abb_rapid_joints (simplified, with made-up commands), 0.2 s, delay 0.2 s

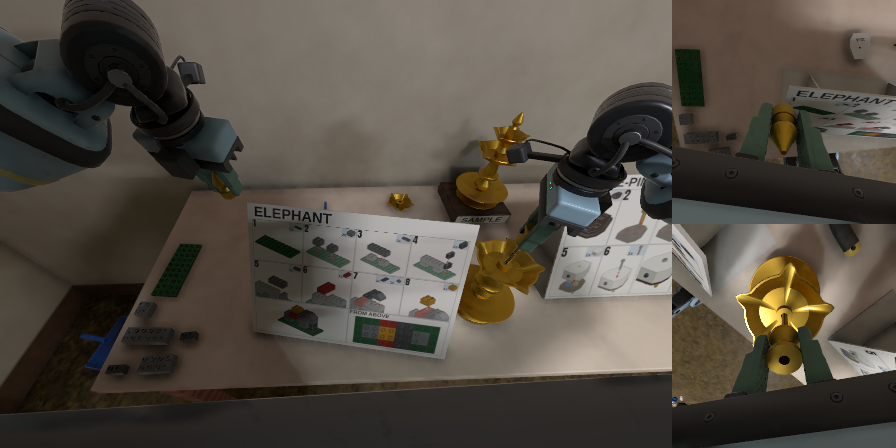R joints 85 67 -54 117 -93 106 -11, 415 -355 248, 0 0 -100, 85 -53 0, 29. L joints 106 39 -66 112 -97 102 52, 484 157 330, 26 -8 -96, -30 -95 0, 25. Torso joints 463. Base. Head -3 49. Camera 155 -4 598, 66 -3 -75, -5 -100 0
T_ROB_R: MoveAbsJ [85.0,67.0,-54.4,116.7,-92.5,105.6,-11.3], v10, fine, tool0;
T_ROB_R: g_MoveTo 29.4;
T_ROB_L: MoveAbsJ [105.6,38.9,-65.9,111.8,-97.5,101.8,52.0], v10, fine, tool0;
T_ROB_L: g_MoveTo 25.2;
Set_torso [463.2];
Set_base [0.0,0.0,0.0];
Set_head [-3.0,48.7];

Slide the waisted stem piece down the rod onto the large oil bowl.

T_ROB_R: MoveAbsJ [84.1,67.2,-54.7,116.9,-93.2,104.7,-11.4], v20, fine, tool0;
T_ROB_R: g_MoveTo 0.3;
T_ROB_L: MoveAbsJ [105.7,38.9,-65.9,111.7,-97.4,101.8,52.0], v10, fine, tool0;
T_ROB_L: g_MoveTo 0.0;
Set_base [-0.1,-0.1,0.0];
Set_head [-3.1,48.6];
